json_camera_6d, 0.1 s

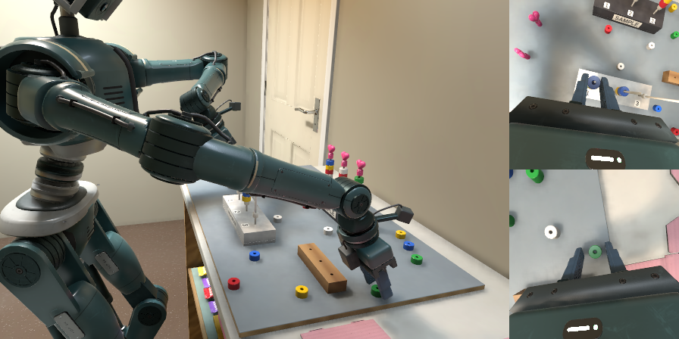R 237 221 714, 38 83 40, 30 30 -91, 40. L -43 -18 1029, 52 74 43, 31 31 -90, 22. Base. Camera 460, 2 -95 -31
{"right": {"position": [0.237, 0.221, 0.714], "rotation": [0.875, -0.465, 0.135, 0.299, 0.301, -0.905], "gripper": 0.040}, "left": {"position": [-0.043, -0.018, 1.029], "rotation": [0.797, -0.600, 0.067, 0.308, 0.309, -0.900], "gripper": 0.022}, "base": [0.000, 0.000, 0.000]}

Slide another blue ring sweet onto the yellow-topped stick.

{"right": {"position": [0.237, 0.225, 0.715], "rotation": [0.875, -0.465, 0.135, 0.299, 0.301, -0.906], "gripper": 0.040}, "left": {"position": [-0.043, -0.014, 1.029], "rotation": [0.797, -0.600, 0.067, 0.308, 0.309, -0.900], "gripper": 0.019}, "base": [0.000, 0.000, 0.000]}
